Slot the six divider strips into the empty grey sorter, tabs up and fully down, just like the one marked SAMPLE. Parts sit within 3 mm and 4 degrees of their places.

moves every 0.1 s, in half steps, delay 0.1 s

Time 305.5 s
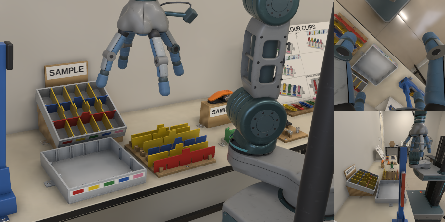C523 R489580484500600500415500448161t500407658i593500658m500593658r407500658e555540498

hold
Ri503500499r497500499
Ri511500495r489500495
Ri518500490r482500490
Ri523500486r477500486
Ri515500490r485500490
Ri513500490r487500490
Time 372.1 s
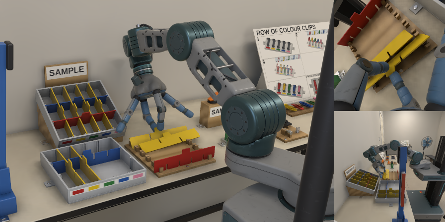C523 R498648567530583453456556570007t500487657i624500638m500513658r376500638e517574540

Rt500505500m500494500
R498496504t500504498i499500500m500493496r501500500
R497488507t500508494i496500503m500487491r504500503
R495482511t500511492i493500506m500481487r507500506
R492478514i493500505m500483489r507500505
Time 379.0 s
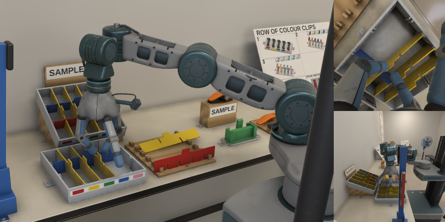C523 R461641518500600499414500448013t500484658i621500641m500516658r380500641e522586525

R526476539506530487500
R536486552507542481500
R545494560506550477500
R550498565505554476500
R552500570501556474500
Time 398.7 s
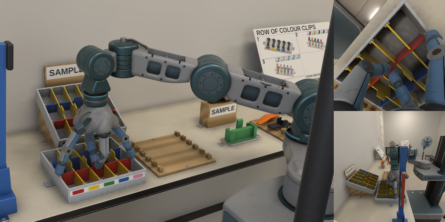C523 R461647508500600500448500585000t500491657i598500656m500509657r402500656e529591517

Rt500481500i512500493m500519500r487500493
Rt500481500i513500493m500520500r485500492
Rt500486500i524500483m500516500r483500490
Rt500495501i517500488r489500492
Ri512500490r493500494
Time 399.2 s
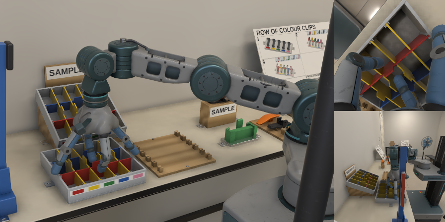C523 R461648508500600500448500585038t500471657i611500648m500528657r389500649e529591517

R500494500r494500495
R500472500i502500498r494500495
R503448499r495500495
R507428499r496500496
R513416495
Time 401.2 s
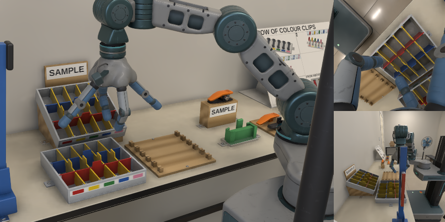C523 R471616504500600500448500585042t500470658i624500639m500531657r376500639e540560515

hold
hold
hold
hold
hold
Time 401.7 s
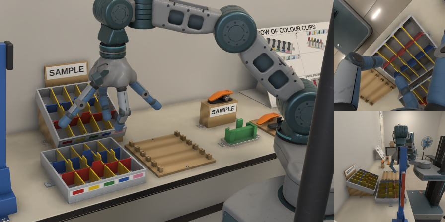C523 R471616504500600500448500585042t500470658i624500639m500531657r376500639e540560515

done
